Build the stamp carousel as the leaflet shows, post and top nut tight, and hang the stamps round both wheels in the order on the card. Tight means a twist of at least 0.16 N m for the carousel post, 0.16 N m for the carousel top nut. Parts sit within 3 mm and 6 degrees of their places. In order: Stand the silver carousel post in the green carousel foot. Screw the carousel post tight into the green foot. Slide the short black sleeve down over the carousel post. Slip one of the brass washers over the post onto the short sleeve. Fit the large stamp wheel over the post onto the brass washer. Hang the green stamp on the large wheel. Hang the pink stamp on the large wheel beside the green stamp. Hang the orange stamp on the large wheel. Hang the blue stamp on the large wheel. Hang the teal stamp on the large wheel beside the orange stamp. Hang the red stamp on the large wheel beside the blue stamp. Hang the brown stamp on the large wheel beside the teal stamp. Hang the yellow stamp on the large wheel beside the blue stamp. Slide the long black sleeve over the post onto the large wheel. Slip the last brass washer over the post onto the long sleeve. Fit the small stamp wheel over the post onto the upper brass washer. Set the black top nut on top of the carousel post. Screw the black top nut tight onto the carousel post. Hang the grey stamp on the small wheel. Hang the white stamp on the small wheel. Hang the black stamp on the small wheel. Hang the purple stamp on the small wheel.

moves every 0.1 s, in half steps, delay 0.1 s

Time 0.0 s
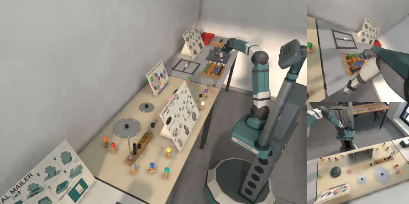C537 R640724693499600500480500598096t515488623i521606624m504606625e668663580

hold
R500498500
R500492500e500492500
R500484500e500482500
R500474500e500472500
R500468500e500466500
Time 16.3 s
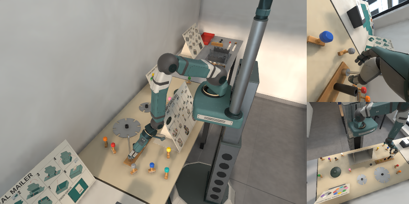C537 R472763470462589525446500416048t515515624i524578625m506579625e516627489

R496508494500500500500
hold
hold
R500500500
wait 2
R498506502
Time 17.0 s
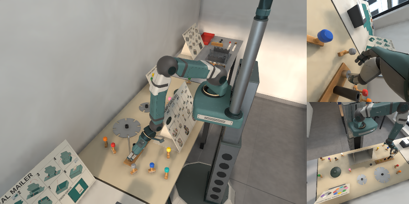C537 R472764470462589524446500416048t515515624i524578625m506579625e516628488

R494512504500502500500
R490524508
R488532512500504500500
R484540514500504500500
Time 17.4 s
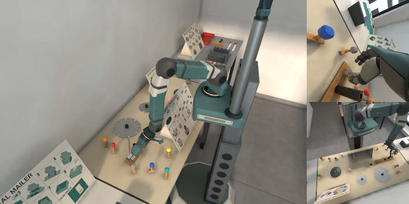C537 R470770471463589525444500417048t515515624i524578625m506579625e514633489

R484542514500504500500
R486536512500504500500
R488528510t500505500i500495500m500495500
R492518506
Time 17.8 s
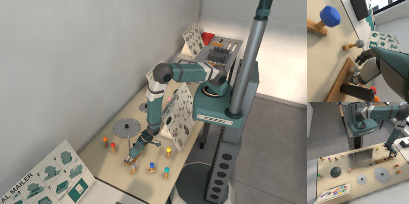C537 R467777474463589526442500418043t515518624i524576625m506576625e511640490

R496512504500502500500t500505500i500495500m500495500
Rt500504500i500495500m500495500
Rt500504500i500496500m500495500
Rt500504500i500495500m500495500
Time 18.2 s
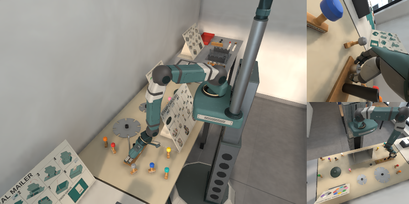C537 R467778474464589526442500419032t515523624i524570625m506570625e510641490

Rt500504500i500495500m500495500
Rt500504500i500496500m500495500
R500500500t500504500i500495500m501500500
Rt500501500i500495500m500501500
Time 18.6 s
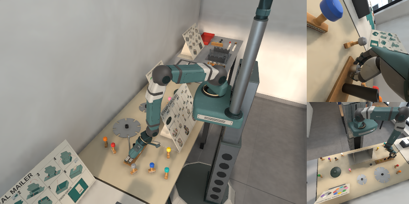C537 R466778474464589526442500419026t516526625i524565626m507567626e510641490

Rt500505499i500498500m500496499
Rt501514496i499494498m499491497
Rt501515496
Rt501516495i498493497m500492497
Rt501517495i498492497m500491497
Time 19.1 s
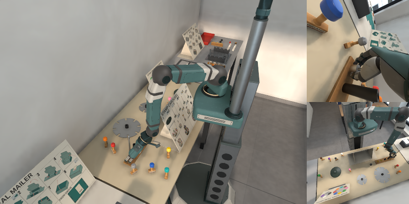C537 R467778474464589526442500419023t516528624i524565625m506566625e510641490

Rt501518495i499491498m500490497
Rt501519495i499490498
Rt501519494m499490496
Rt501520494i498490497
Rm499489496
Rt502521494
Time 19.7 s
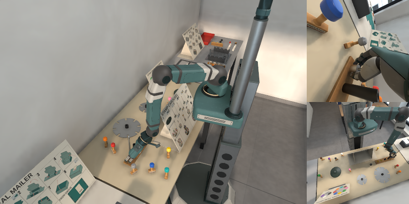C537 R467778474464589526442500419022t515528624i524564625m506565625e510641490

Rt502522493
R500492500
R500482500t502523492i499489496m500489495
R498464500t502524492i499488496m500488495
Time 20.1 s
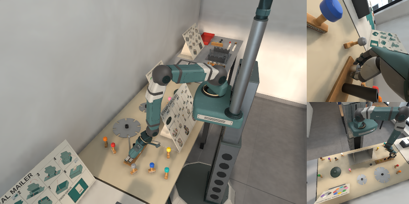C537 R467776474464589526442500419022t516528624i524564625m506565625e511640490

R500450500i498488496
R500436500t501525491
R502430502500500500500
R500426502
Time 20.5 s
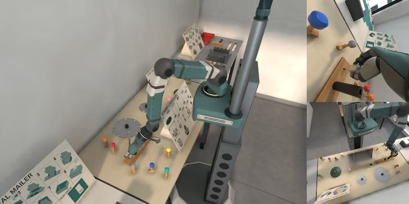C537 R467764474463589526442500419022t516528624i524564625m506565625e514629492

R500428502
R502426506
R504426514500502500500
R514426536500506500500
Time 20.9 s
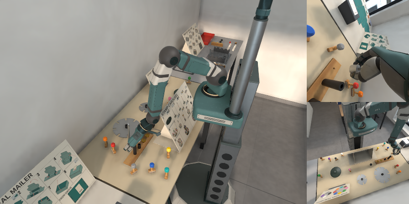C537 R467749475463589526441500419022t516528624i524564625m506565625e520615495

R524428560500510500500
R534434588500516500500
R542438608500522500500
R546446620500526500500
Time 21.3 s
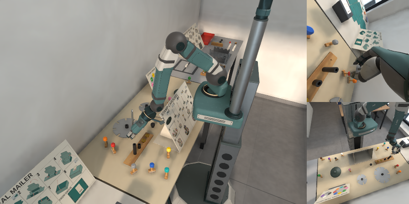C537 R474736491466589530433499426022t516528624i524564625m506565625e528601505

R544452626500528500500
R536460630502530498500
R524462634502532498500
R512466638502536500500
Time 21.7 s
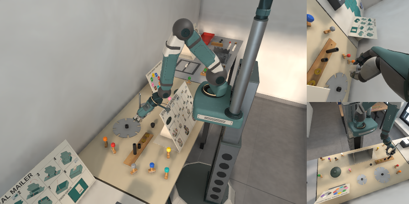C537 R482727515473589536419500441022t516528624i524564625m506565625e536592518

R506468644502538500500
R508472648502540500500
R516474648502540500500
R526476648502540500500
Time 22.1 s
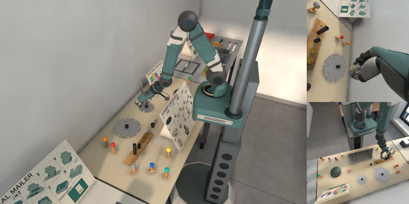C537 R484721543484589541407499464022t516528624i524564625m506565625e543588531

R534478646502540500500
R546482644502540500500
R556484642502540500500
R568486638502540498500
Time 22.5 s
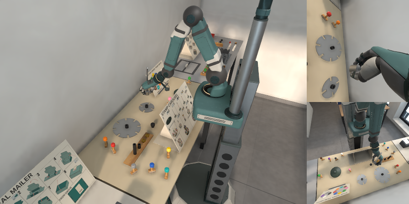C537 R493717570496590544400499491022t516528624i524564625m506565625e550585541

R576490634502540498500
R586492626502540500500
R594494620502540500500
R600500614502540500500
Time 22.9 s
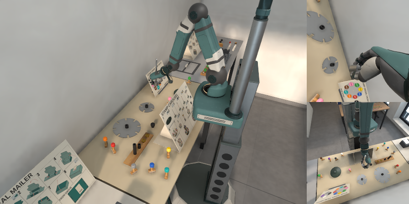C537 R509716594508590544402500519022t516528624i524564625m506565625e557585549

R602504614502540498500
R596510614502538498500
R590516618502536498500
R582526624502534498500
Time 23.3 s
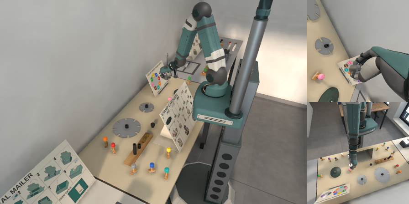C537 R528718616519590540410500544022t516528624i524564625m506565625e563587559

R574536628502530500500
R570550626502528500500
R570562618502524500500
R566580604502522498500
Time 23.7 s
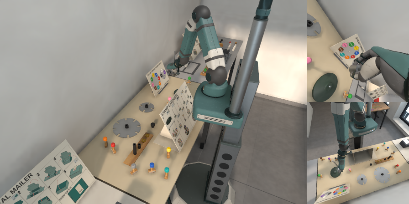C537 R543729643528589535422500562022t516528624i524564625m506565625e565597576

R562596586502518500500
R552612562502514500500t500524492m500487495
R544622540502510500500
R534620518500508500500
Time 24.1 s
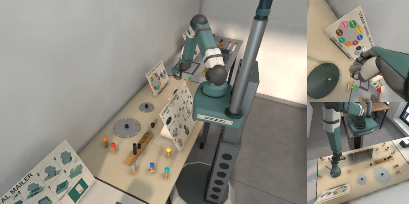C537 R552749654531589533427500569022t515528624i524564625m507565626e567616594

R522606504
R514576496502502500500
R506546494
R502520496
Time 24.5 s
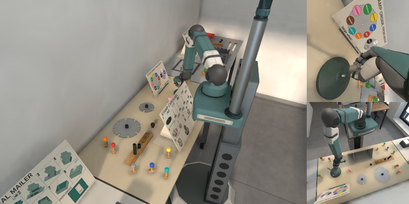C537 R556766654532589532429500570022t515528624i524564625m507565626e567631601

hold
hold
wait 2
R508502498500502500500
R514504496500504502500
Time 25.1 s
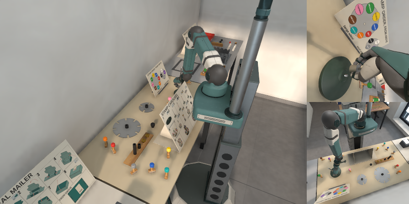C537 R556767654532589532429500570022t515528624i524564625m507565626e567632601

R522508496502506502500
R524512496502508502500t502524492m499487494
R520516496
R512518498500504502500
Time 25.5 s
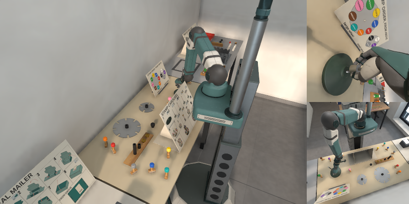C537 R560769653532589532432498574022t515528624i524564625m507565626e569634603

R506516500
R502514500
R500510500
hold
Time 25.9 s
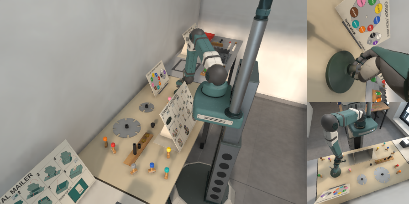C537 R561772653532590531433498574022t515528624i524564625m506566625e569637604

R500502498
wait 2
Rt502519494i499491497m500490496
Rt501506499i500497499m500496499
Rt500499500i500501500m500501500
Rt500497500i500503500m500503500
Rt500495500i499505500m500505500
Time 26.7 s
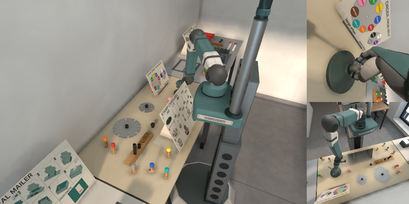C537 R561772653532590531433498574025t514526624i524566625m506567626e569637604

Rt500490500i500510500m500510500
R500500500t501493500m500508499
Ri500505500m500504500
Ri500501500m500499500
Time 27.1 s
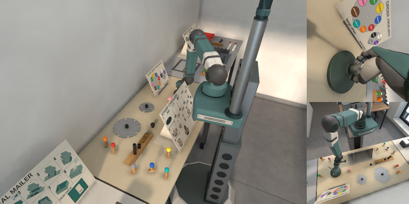C537 R561773653532590531433498574042t515518624i524575625m506576625e569638604

Rm500499500
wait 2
R500492500
R498482498
R498466498
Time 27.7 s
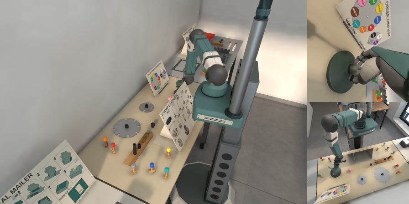C537 R561771653531590531433498574043t515518624i524575625m506576625e569636603

R496454496500498500500
R496440496
R494430494500498500500t500505500i500495500m500495500
R488418492500496500500
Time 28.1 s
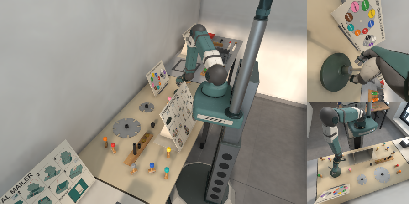C537 R560757651531589532432497573038t515520624i524573625m506573625e569625599

R482408488500496500500i500495500m500495500
R478392490500494498500t500504500i500497500m500497500
R476380496498490496500t500502500i500499500m500499500
R480372510498486490500t500510498i499495499m500495499
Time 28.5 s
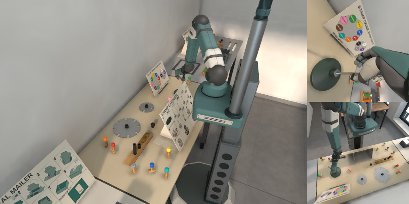C537 R556738650531589533429498570031t515524624i524569625m506569625e570607587

R486368522496480482500t500503500i500498500m500498500
R494376532492468468500t500508498i500495499m500495499
R500390536490456458500t500496501i501502501m500502501
R504412536488442448500
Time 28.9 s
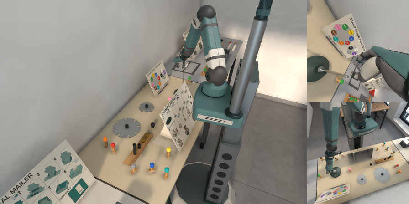C537 R554713655541583537417517553021t515530623i524566625m506566625e573592572

R508434528486432444500
R510458520482426444500i500501500m500501500
R512474512482422448500
R514490506480420452500
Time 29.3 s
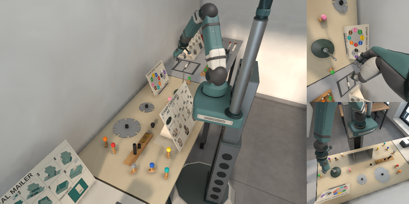C537 R556702660548571552416553505028t515525624i524568626m506568625e573590570

R514498502480418456500
R516506498478416462500
R516514496476416466500
R518522492476416470500
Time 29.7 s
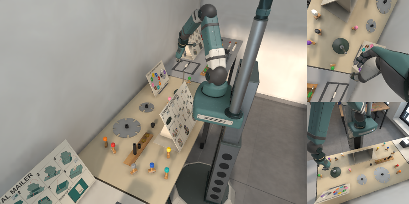C537 R558703660531568566447570452028t515525624i524568626m506568625e573593574

R518534486474416476500
R518550478476424482500
R518564474478434488500
R514568474484454494500
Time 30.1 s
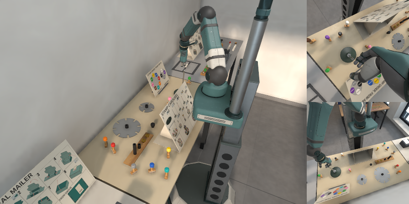C537 R561713656505577564491564424028t515525624i524568626m506568625e573597579

R508562478490470496500
R504546486494486498500
R502528494
R502512498500500500500
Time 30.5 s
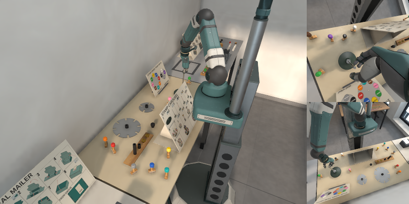C537 R562723653498580560503560420028t515525624i524568626m506568625e573601583

R500502500
hold
hold
R500512500t500501500i500499500m500499500
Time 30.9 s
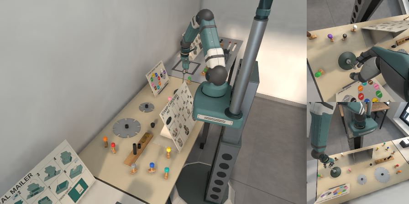C537 R562723653498580560503560420028t515525624i524568626m506568625e572602584

R500524500t500505499i500497499m500498499
R500532500t500505500i500494500m500495500
R500528500t500504500m500495500
R500518500t500503500i500496500m500496500
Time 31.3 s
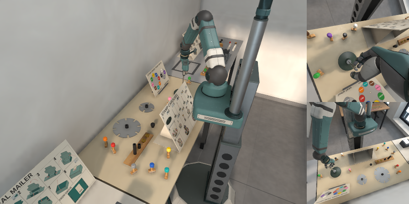C537 R562729653498580560503560420019t515529624i524564626m506564625e572604586

Rt500503500i500494500m500495500
Rt500503500i500494500m500495500
Rt500503500i500494500m500495500
Rt500499500i500494500m500494500
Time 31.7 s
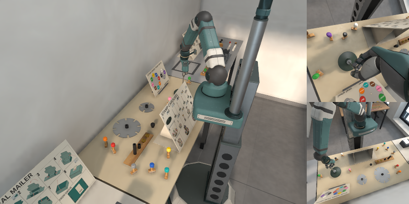C537 R562730653498580560503560420012t516532624i524558626m506560626e572605587

Ri499493499m500494499
Ri499493499m500493499
Rm500493499
Rt500504499i499496498m500497498
R500498502502504500500t500509498i498495498m500496497
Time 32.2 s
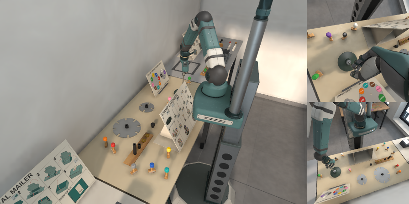C537 R562730653498580560503560420010t516530624i525554626m507556627e572605587

R498498504502530500500t500513497i498493497m499494496
R496498502500560500500
R494500502500586500500t501509497
R492500504500602500500t501507498i498494498m500496498
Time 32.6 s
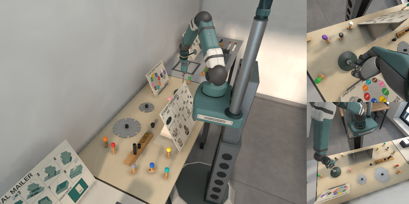C537 R562729653515580558481560422005t514534624i525553626m506554625e570606587

R492500504500612500500t502508498
R492500506502616500500t502509498i498494498
R494500506502618500500t502507498i498495498
R496500508502618500500t502508498i498494498
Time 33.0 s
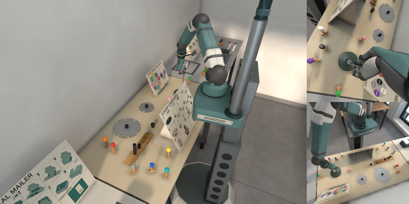C537 R561730653552580530431560459004t514535623i525552626m506554624e569610590

R498500510500620500500t502507498i498495498
R500500510500622500500t502508498i498494498
R504500510502624500500t502507498i498495498
R506500508502624500500t502505498m500497499
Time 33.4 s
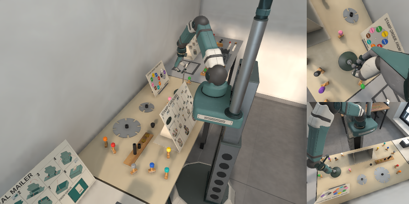C537 R561730654557580481424560525004t514535623i524552626m506554624e571615594

R508500506500624500500t502505499i498496498
R510500506500624500500t502506499i498495498
R510500504500624500500t502507498i498494498m500496499
R510500500502624500500t502509497m500496498
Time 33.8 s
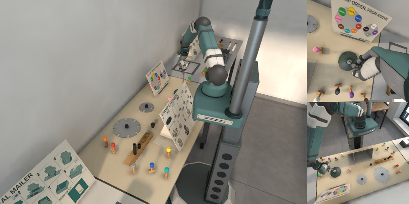C537 R562730654522580444471560574004t514535624i524553626m506554624e575615595

R512500498500624500500t502505499i499495498m500497499
R510500496500622500500
R510500494500622500500t502505499
R508500492500620500500t502505499
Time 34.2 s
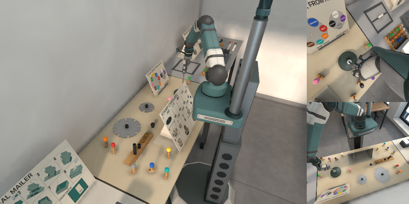C537 R562730653471580447538560570003t514535623i525552625m506554624e578611593

R508500492500618500500
R506500492498616500500
R504498490498614500500t502506499i498495499m500497499
R502498490500612500500t502507498i498494498m500496499
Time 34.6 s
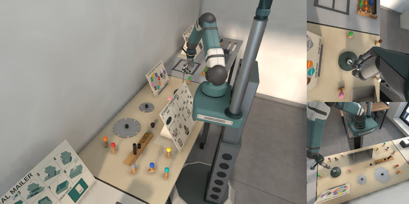C537 R562730653441580486578560519002t514536623i525552625m506553624e578607589

R500498490500612500500t502508498
R500500490498612500500t502508497m500495498
R498500490498610500500t502509498i497493498
R496498490498606500500
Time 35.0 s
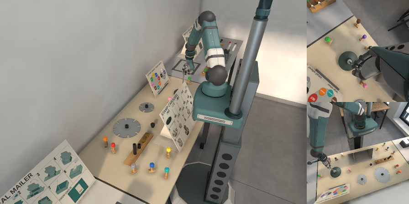C537 R562730654449580532568560458000t514536623i525551625m506552624e576605587

R496498492500590500500
R496500494500570500500
R498500494500540500500
R500498496500516500500
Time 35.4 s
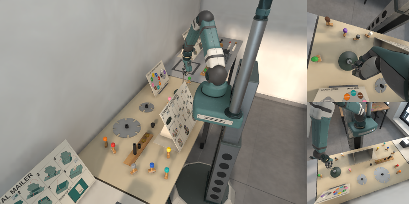C537 R562730654475580555533560427001t513536624i524551626m506552624e574604586

hold
hold
Rt503509497
Rt503505498i500501499m500500499
Rt502498500i501506500m501507501
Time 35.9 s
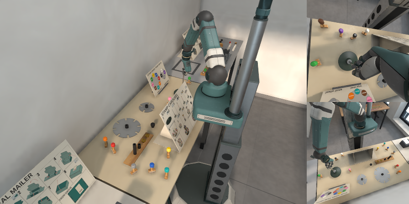C537 R562730654477580556530560426001t513536623i524552626m505552624e573604586

Rt502493501i500507499m501512501
Rt501493501i500512500m501512501
R502500496t501493501i499512500m501511501
Rm500504501
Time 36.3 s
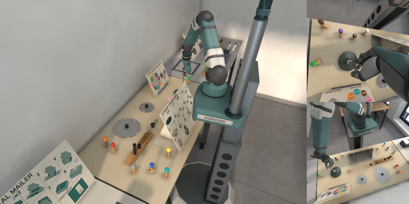C537 R562730653477580556531560426020t515529624i524563625m507565625e574604586

Rt500499500i499502500m500500501
R500500502500494500500t500501500i500499500m500498500
R502500502500470500500i500498500
R504500502500442500500
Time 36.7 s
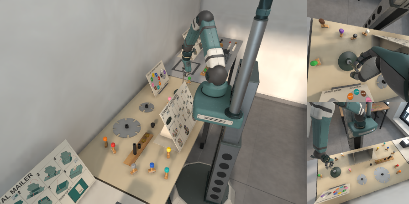C537 R562730653472580554537560429022t515528625i524565625m507565625e574604586

R506500504500416500500
R506500506500400500500
R506500508500394500500
R504500510500390500500
